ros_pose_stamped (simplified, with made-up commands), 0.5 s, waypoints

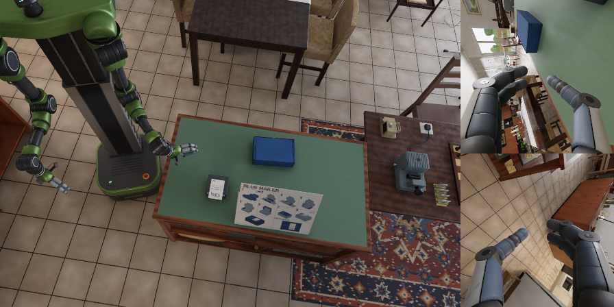R 453 -171 182, 48 54 -69, 45 53 72, 29, tips 0 -23 146, 12 23 147, -12 22 147. L 344 514 176, -9 91 -41, -2 -41 -91, 30, tips 0 24 145, 12 -23 146, -12 -22 147. Base. Camera 1127 485 1797, -41 13 -90, 19 98 5
right_pose: {position: {x: 0.4531, y: -0.1712, z: 0.1820}, orientation: {x: 0.320, y: 0.862, z: 0.367, w: 0.142}}
right_gripper: {position: 0.0286}
right_thumb: {thumb_x: 0.0000, thumb_y: -0.0233, thumb_z: 0.1459}
right_index: {index_x: 0.0115, index_y: 0.0227, index_z: 0.1471}
right_middle: {middle_x: -0.0115, middle_y: 0.0222, middle_z: 0.1468}
left_pose: {position: {x: 0.3437, y: 0.5143, z: 0.1758}, orientation: {x: -0.839, y: -0.017, z: 0.042, w: 0.543}}
left_gripper: {position: 0.0296}
left_thumb: {thumb_x: 0.0000, thumb_y: 0.0240, thumb_z: 0.1452}
left_index: {index_x: 0.0115, index_y: -0.0230, index_z: 0.1465}
left_middle: {middle_x: -0.0115, middle_y: -0.0224, middle_z: 0.1467}
base: {forward: 0.0000, left: 0.0000, turn_left: 0.000}

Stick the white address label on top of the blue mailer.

right_pose: {position: {x: 0.4547, y: -0.1717, z: 0.1812}, orientation: {x: 0.320, y: 0.862, z: 0.367, w: 0.141}}
right_gripper: {position: 0.0287}
right_thumb: {thumb_x: 0.0000, thumb_y: -0.0234, thumb_z: 0.1459}
right_index: {index_x: 0.0115, index_y: 0.0226, index_z: 0.1472}
right_middle: {middle_x: -0.0115, middle_y: 0.0220, middle_z: 0.1467}
left_pose: {position: {x: 0.3452, y: 0.5138, z: 0.1755}, orientation: {x: -0.839, y: -0.017, z: 0.042, w: 0.543}}
left_gripper: {position: 0.0295}
left_thumb: {thumb_x: 0.0000, thumb_y: 0.0242, thumb_z: 0.1453}
left_index: {index_x: 0.0115, index_y: -0.0231, index_z: 0.1466}
left_middle: {middle_x: -0.0115, middle_y: -0.0219, middle_z: 0.1464}
base: {forward: 0.1367, left: -0.0432, turn_left: 0.024}
